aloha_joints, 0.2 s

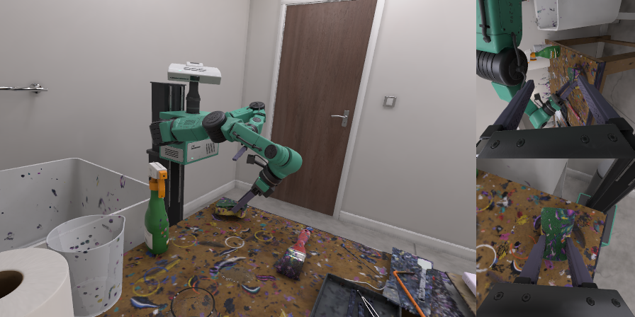R joints 107 -12 128 43 29 110 139, 469 -246 37, -59 -16 -79, -27 96 0, 35. L joints 136 64 -142 144 12 12 168, 330 -60 173, 11 -94 -31, -4 31 -95, 80. Torso joints 590. Camera 838 -914 418, -48 83 -27, 85 52 8
[2.382, 1.116, -2.482, 2.518, 0.215, 0.207, 2.927, 1.00, 1.876, -0.204, 2.237, 0.756, 0.508, 1.926, 2.433, 0.43, 0.590]

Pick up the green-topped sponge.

[2.382, 1.116, -2.481, 2.517, 0.215, 0.207, 2.927, 1.00, 1.879, -0.201, 2.232, 0.749, 0.507, 1.935, 2.430, 0.53, 0.590]
